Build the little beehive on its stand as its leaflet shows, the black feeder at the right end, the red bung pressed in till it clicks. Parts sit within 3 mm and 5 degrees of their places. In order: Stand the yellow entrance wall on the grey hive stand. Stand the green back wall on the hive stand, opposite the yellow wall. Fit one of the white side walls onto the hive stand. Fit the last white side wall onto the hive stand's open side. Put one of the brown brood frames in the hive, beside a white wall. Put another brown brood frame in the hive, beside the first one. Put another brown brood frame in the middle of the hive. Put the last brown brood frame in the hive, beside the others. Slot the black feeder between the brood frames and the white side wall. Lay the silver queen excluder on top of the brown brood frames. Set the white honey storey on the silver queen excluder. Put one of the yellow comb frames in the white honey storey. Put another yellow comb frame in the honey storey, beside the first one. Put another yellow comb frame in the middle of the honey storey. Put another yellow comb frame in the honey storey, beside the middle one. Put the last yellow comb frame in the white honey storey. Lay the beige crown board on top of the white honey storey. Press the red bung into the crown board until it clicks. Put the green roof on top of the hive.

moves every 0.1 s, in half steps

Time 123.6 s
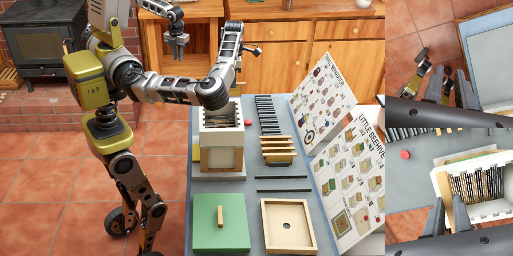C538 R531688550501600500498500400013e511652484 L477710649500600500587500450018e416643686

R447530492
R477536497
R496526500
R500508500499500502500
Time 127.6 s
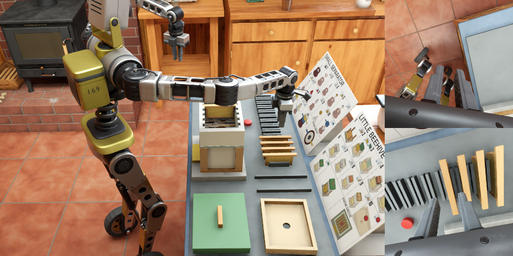C538 R583737551499600500498500400029e523669513 L477710649500600500587500450018e416643686

R513578501
R506554500
R502528501
hold
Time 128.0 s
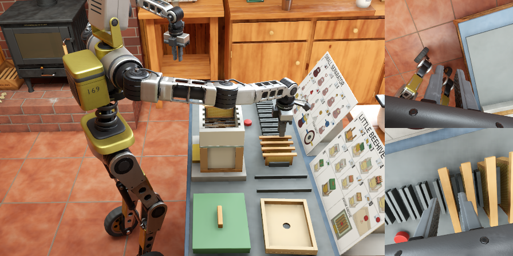C538 R584747551500600500498500400029e523676517 L477710649500600500587500450018e416643686

hold
hold
R500518500
R497534501
R497536501
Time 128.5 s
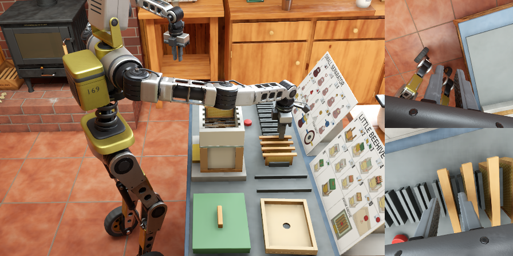C538 R584751551500600500498500400029e523678518 L477710649500600500587500450018e416643686

R500526500
R500514500
hold
R500500500
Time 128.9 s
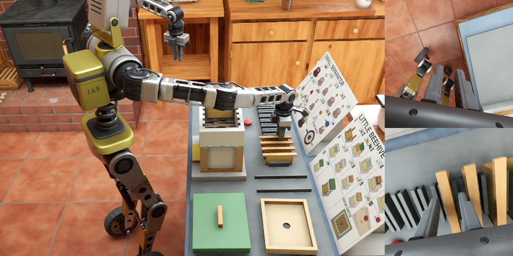C538 R584754551500600500498500400029e522679519 L477710649500600500587500450018e416643686

R500500500501500498470
hold
R500500500500500500500
hold
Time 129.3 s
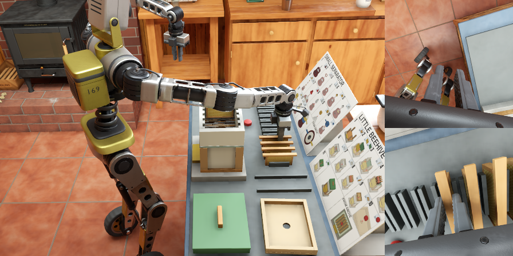C538 R584754551500600500498500400013e522679519 L477710649500600500587500450018e416643686

R500488500
R500470500
R501442498
R501418498
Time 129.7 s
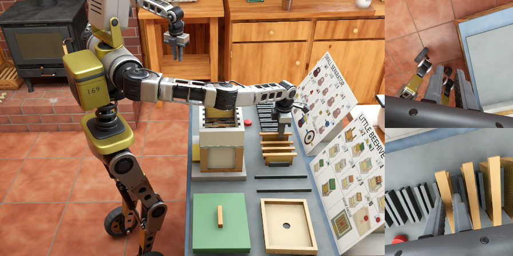C538 R584748551500600500498500400013e523676516 L477710649500600500587500450018e416643686

R500400500
R500392500
R496390499
R492390499
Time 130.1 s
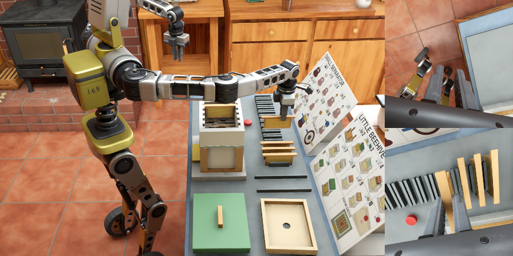C538 R584725551501600500498500400013e523666512 L477710649500600500587500450018e416643686

R482394497
R468398494
R450406491e486452455
R434416488e481462445
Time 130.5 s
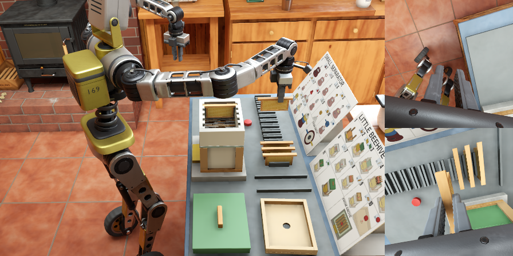C538 R577703550501600500498500400013e521656505 L477710649500600500587500450018e416643686

R417432486e476474436
R407448484
R400464481
R393474481
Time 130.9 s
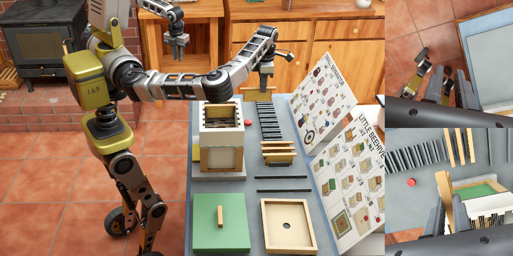C538 R558691547501600500498500400013e515652491 L477710649500600500587500450018e416643686

R391480482
R391480482
R397492482499500504500
R407508484
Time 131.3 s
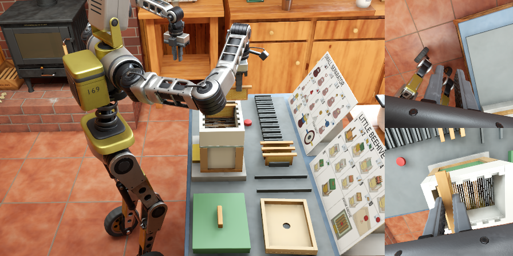C538 R535687543501600500498500400013e508654479 L477710649500600500587500450018e416643686

R431526490
R465534497501500503500
R487530499
R497516501
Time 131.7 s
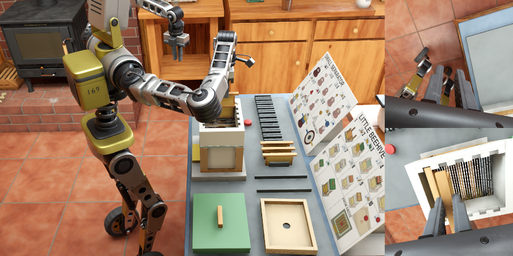C538 R526693541500600500498500400013e505656475 L477710649500600500587500450018e416643686

hold
hold
hold
R502516501
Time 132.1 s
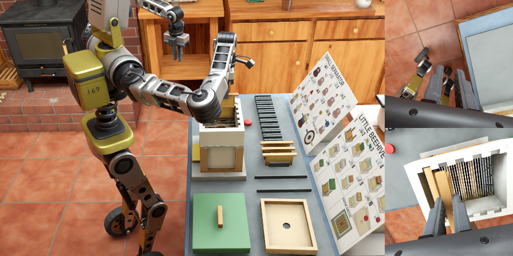C538 R526694541500600500498500400013e505657475 L477710649500600500587500450018e416643686

R499534502
R499550502
R500558500
R500550500
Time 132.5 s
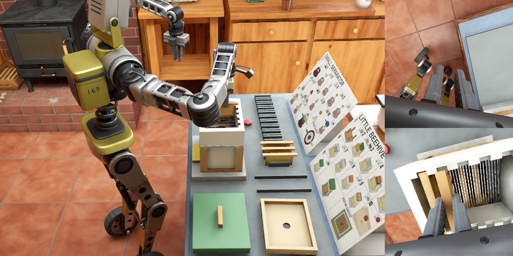C538 R526703541500600500498500400013e505659474 L477710649500600500587500450018e416643686

R500536500
R500524500
R500518500
R500514500
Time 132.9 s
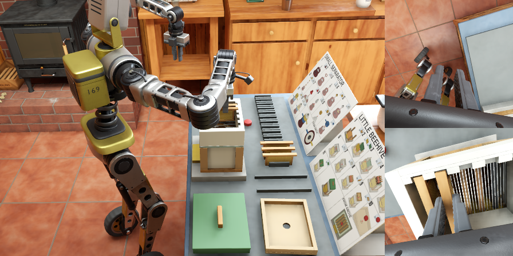C538 R526710541500600500498500400013e504661473 L477710649500600500587500450018e416643686

R500512500e498494499
R500508500
hold
hold
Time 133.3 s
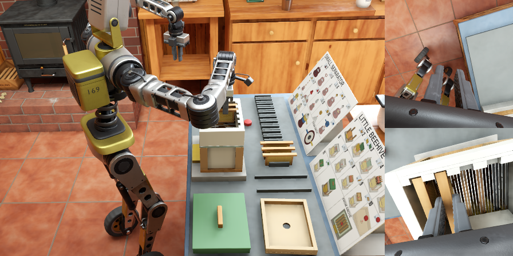C538 R526711541500600500498500400013e504660473 L477710649500600500587500450018e416643686

R500502500499500502510
R500502500499500502504
hold
hold
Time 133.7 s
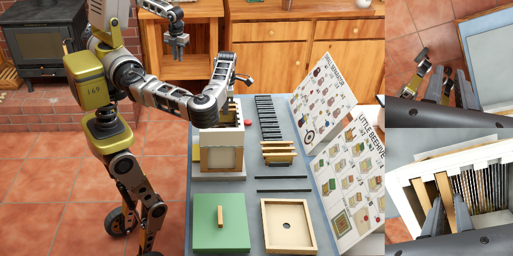C538 R526711541500600500498500400017e504660473 L477710649500600500587500450018e416643686

R500488500
R500468500
R515450500
R543444500
